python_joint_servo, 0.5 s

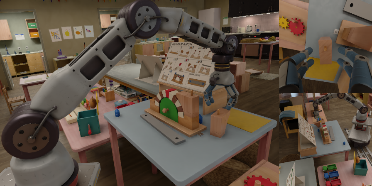R joints 63 48 65 0 67 -110, 625 -628 148, 0 0 -100, 69 73 0, 67, tips 19 -42 147, 18 41 146, -18 41 147, -18 -41 147. Torso joints 332. Base. Camera -126 -319 472, 95 5 -31, 2 -100 -9
arm.servo_j([1.102, 0.836, 1.129, 0.003, 1.174, -1.919])
arm.gripper.move(0.067)
arm.move_thumb(0.019, -0.042, 0.147)
arm.move_index(0.018, 0.041, 0.146)
arm.move_middle(-0.018, 0.041, 0.147)
arm.move_ring(-0.018, -0.041, 0.147)
torso.move(0.332)
base.move(0.000, 0.000, 0.000)

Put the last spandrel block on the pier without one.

arm.servo_j([1.103, 0.891, 1.163, 0.004, 1.092, -1.929])
arm.gripper.move(0.052)
arm.move_thumb(0.019, -0.033, 0.147)
arm.move_index(0.018, 0.033, 0.146)
arm.move_middle(-0.018, 0.034, 0.147)
arm.move_ring(-0.018, -0.034, 0.147)
